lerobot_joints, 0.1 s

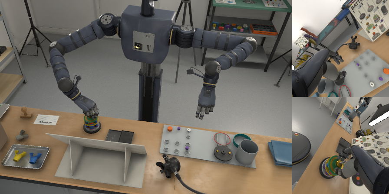R joints 57 53 -68 96 101 -65 -58, 488 -191 101, 0 -1 -100, 0 100 -1, 28, tips 15 25 124, 24 68 125, 6 68 125, -9 40 66, -21 39 59. L joints 88 94 -88 128 67 -60 41, 440 379 234, 0 0 -100, -100 0 0, 31, tips 15 -24 125, 24 -70 126, 6 -70 125, -10 -40 66, -21 -39 59. Torso joints 829. Base. Camera 1375 335 1112, -73 -18 -66, -26 96 3
{"right_j1.pos": 56.9, "right_j2.pos": 53.0, "right_j3.pos": -67.8, "right_j4.pos": 96.1, "right_j5.pos": 100.7, "right_j6.pos": -64.9, "right_j7.pos": -57.8, "right_grip.pos": 30, "right_thumb_x.pos": 15.5, "right_thumb_y.pos": 25.0, "right_thumb_z.pos": 124.3, "right_index_x.pos": 23.9, "right_index_y.pos": 68.4, "right_index_z.pos": 125.4, "right_middle_x.pos": 5.7, "right_middle_y.pos": 68.4, "right_middle_z.pos": 125.0, "right_ring_x.pos": -9.5, "right_ring_y.pos": 40.5, "right_ring_z.pos": 65.7, "right_little_x.pos": -21.0, "right_little_y.pos": 39.0, "right_little_z.pos": 59.4, "left_j1.pos": 87.8, "left_j2.pos": 93.5, "left_j3.pos": -88.0, "left_j4.pos": 128.4, "left_j5.pos": 66.5, "left_j6.pos": -60.1, "left_j7.pos": 41.1, "left_grip.pos": 32, "left_thumb_x.pos": 15.4, "left_thumb_y.pos": -24.1, "left_thumb_z.pos": 124.7, "left_index_x.pos": 24.0, "left_index_y.pos": -69.8, "left_index_z.pos": 125.7, "left_middle_x.pos": 6.3, "left_middle_y.pos": -70.0, "left_middle_z.pos": 125.2, "left_ring_x.pos": -10.2, "left_ring_y.pos": -40.0, "left_ring_z.pos": 66.1, "left_little_x.pos": -21.1, "left_little_y.pos": -38.7, "left_little_z.pos": 59.3, "t1.pos": 829.3, "forward.pos": 0.0, "left.pos": 0.0, "turn_left.pos": 0.0}

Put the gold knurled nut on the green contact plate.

{"right_j1.pos": 59.9, "right_j2.pos": 46.0, "right_j3.pos": -68.1, "right_j4.pos": 86.3, "right_j5.pos": 106.0, "right_j6.pos": -80.5, "right_j7.pos": -79.8, "right_grip.pos": 29, "right_thumb_x.pos": 15.6, "right_thumb_y.pos": 25.0, "right_thumb_z.pos": 124.3, "right_index_x.pos": 24.1, "right_index_y.pos": 67.8, "right_index_z.pos": 125.4, "right_middle_x.pos": 5.7, "right_middle_y.pos": 68.4, "right_middle_z.pos": 125.0, "right_ring_x.pos": -9.5, "right_ring_y.pos": 40.5, "right_ring_z.pos": 65.7, "right_little_x.pos": -20.7, "right_little_y.pos": 38.9, "right_little_z.pos": 59.5, "left_j1.pos": 87.7, "left_j2.pos": 93.6, "left_j3.pos": -88.0, "left_j4.pos": 128.5, "left_j5.pos": 66.6, "left_j6.pos": -60.0, "left_j7.pos": 41.0, "left_grip.pos": 32, "left_thumb_x.pos": 15.4, "left_thumb_y.pos": -24.1, "left_thumb_z.pos": 124.7, "left_index_x.pos": 23.9, "left_index_y.pos": -69.9, "left_index_z.pos": 125.6, "left_middle_x.pos": 6.2, "left_middle_y.pos": -70.0, "left_middle_z.pos": 125.2, "left_ring_x.pos": -9.8, "left_ring_y.pos": -40.7, "left_ring_z.pos": 66.5, "left_little_x.pos": -20.8, "left_little_y.pos": -38.7, "left_little_z.pos": 59.3, "t1.pos": 829.3, "forward.pos": 0.0, "left.pos": 0.0, "turn_left.pos": 0.0}
